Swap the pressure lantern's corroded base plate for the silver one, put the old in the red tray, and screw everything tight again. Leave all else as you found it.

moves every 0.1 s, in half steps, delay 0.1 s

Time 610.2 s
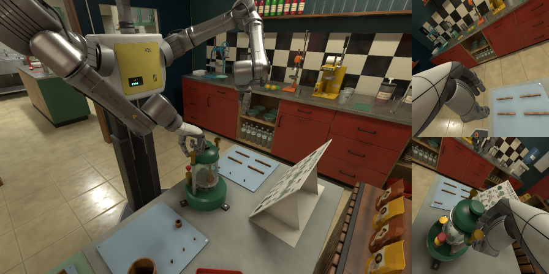C529 R487603407501600501596499527020t516533634i526569635m506568635r489546560e410494362 L548586475500600501470501404033t514474634i525425636m507425635r489456572e545483515

R500500503498604501500t501518494i499494498
R500500503498604501500t501518494
R501500504497604500500t501518494e587524534
R501500504497604500500t501518494
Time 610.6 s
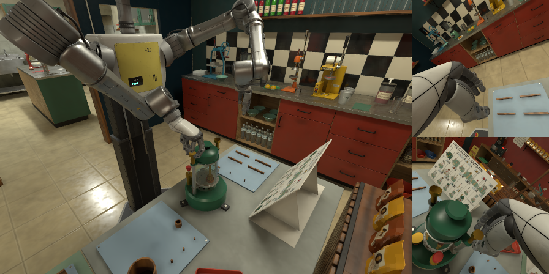C529 R487603407501600502586500449020t516532634i526568635m507568635r489546560e418500364 L548586475500600501470501404033t514474634i525425636m507425635r489456572e545483515

R501498504497604502500t501518495e591516549
R501500502498604501500t501518494
R501500502498592501500t501518495e562518541
R500498503498552501500t501518495
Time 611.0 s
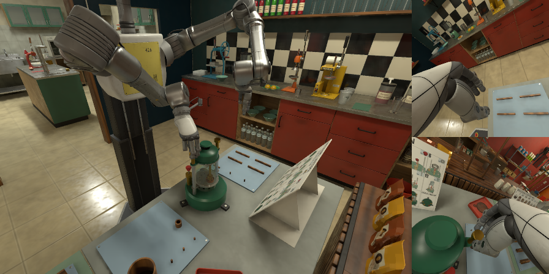C529 R487603407502600501523501403020t516532634i526568635m506568635r489546560e435505372 L549586475500600500470500404033t514474634i525425636m507425635r489456572e545483515

Rt501518495
Rt501518495
Rt501517495
R500498500500498500500t500512497i499496499m500496499
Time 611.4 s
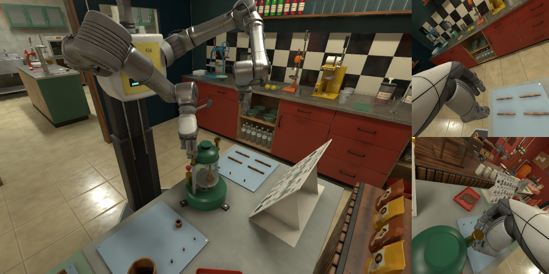C529 R487603407501600500500500400020t516533634i526569635m506568635r489546560e440506375 L549586475500600500470500404033t514474634i525425636m507425635r489456572e545483515

R500498500500490500500t500503500i500499500m500499500
R500498500500476500500t500499500i500501500m500501500
R500500500500456500500
R497500500500436500500t500500499i500501500m500501500e464490477
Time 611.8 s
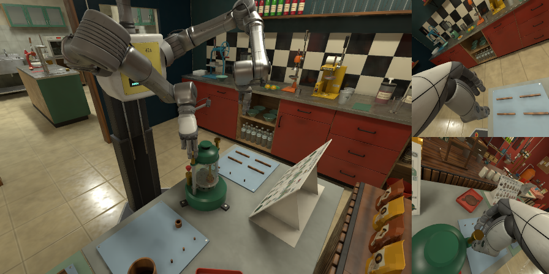C529 R487603407501600500509500400022t515531635i526569635m506569636r489546560e439505375 L549586475500600500470500404033t514474634i525425636m507425635r489456572e545483515

R496500501500416500500t500500499i500502500
R496498501499402498500t500498500i500504500m500503500e425488455
R494498499500396497500t500497500m500504500e416482456
R494498499502394499500i500502500
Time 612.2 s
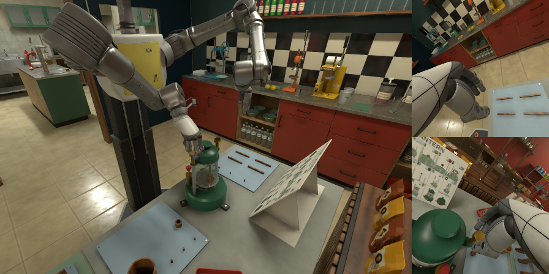C529 R488603407500600499564499423026t515529634i526571635m506571636r489546560e428503368 L549586475500600500470500404033t514474634i525425636m507425635r489456572e545483515

R494498499502394499500e413484466
R494500499502396499500r500498504
R497498500503396500500i500501500r500499506
R498496501503396500500r500499507
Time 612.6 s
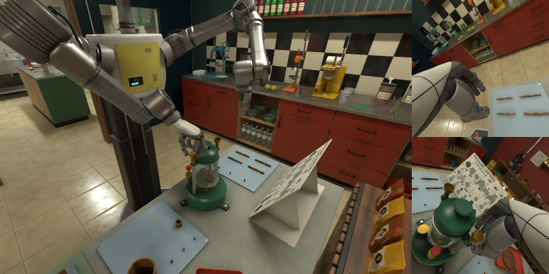C529 R487604407500600498600499491031t515527634i526573635m506574636r489546561e412498362 L548586475500600500470501404033t514474634i525425636m507425635r489456572e545483515

R498496501502396499500r500499506
R500498500503396500500r500499505
R499498498501396502500e543508513
R500498500501396502500
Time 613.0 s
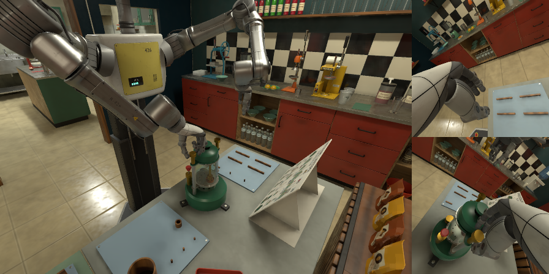C529 R487604407501600499576500565032t515527634i526574635m506574636r489544569e410495362 L548586475500600500470501404033t514474634i525425636m507425635r489456572e545483515

R498500501501396502500
R500498503501396502500
R500498503500396503500e584530536
R500498503497396502500r500500501
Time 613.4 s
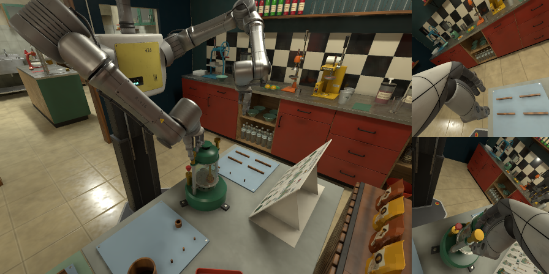C529 R487604406502600500507500600032t515527634i526574635m506574636r489544571e423499366 L549586475500600501470501404033t514474634i525425636m507425635r489456572e545483515

R500498503497398502500
R499498506498398504500
R499498506498396504500
R500498503497396502500
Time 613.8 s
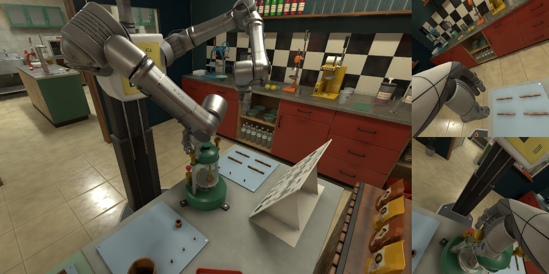C529 R487604407502600500435501576032t515527634i526574635m506574636r489544572e439502376 L549586475500600501470501404033t514474634i525425636m507425635r489456572e545483515

R500496503496396501500e563486565
R498498504496396501500
R496498505497396502500
R495498504498396501500e533470553
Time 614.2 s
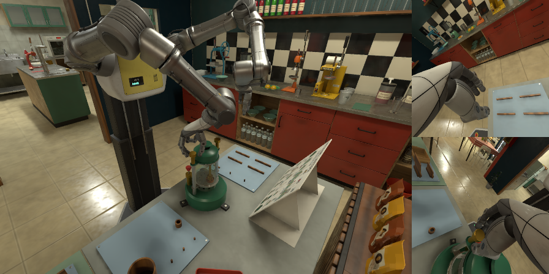C529 R488604407502600500400502507032t515527634i526574635m506574636r489544572e451499388 L549586475500600500470501404033t514474634i525425636m507425635r489456572e545483515

R496498501497396500500
R497496502496408501500
R497496502498448501500
R497498502
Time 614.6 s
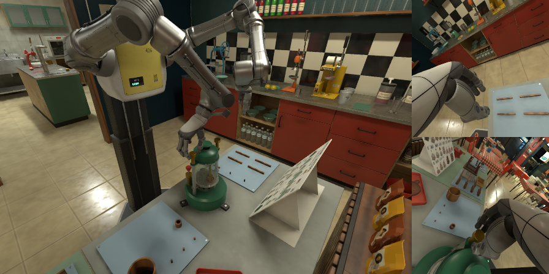C529 R488603407501600500423501437032t515527634i526574635m506574636r489544572e456491397 L549586475500600500470500404033t514474634i525425636m507425635r489456572e545483515

hold
hold
Rt500503500i500499500m500497500
Rt501505500i500496500m500494500
